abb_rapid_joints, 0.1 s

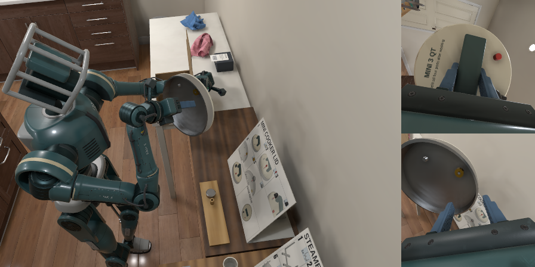R joints 67 -5 -18 115 44 -109 150, 458 21 510, 57 68 -46, 76 -23 61, 59. L joints 42 43 -24 85 -27 76 18, 479 176 410, -10 -96 26, 1 27 96, 40. Torso joints 502. Base. Camera 610 -749 1196, -9 69 -72, 100 8 -5
T_ROB_R: MoveAbsJ [67.4,-4.5,-18.0,115.0,43.6,-108.8,149.9], vmax, fine, tool0;
T_ROB_R: g_MoveTo 58.7;
T_ROB_L: MoveAbsJ [42.3,42.7,-23.6,85.3,-27.0,76.2,17.9], vmax, fine, tool0;
T_ROB_L: g_MoveTo 39.9;
Set_torso [501.8];
Set_base [0.0,0.0,0.0];

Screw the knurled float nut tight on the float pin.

T_ROB_R: MoveAbsJ [78.5,8.9,-24.5,101.2,61.4,-109.7,135.6], vmax, fine, tool0;
T_ROB_R: g_MoveTo 62.4;
T_ROB_L: MoveAbsJ [37.4,45.6,-21.2,92.1,-25.1,73.4,18.1], vmax, fine, tool0;
T_ROB_L: g_MoveTo 0.0;
Set_base [0.1,0.3,0.0];
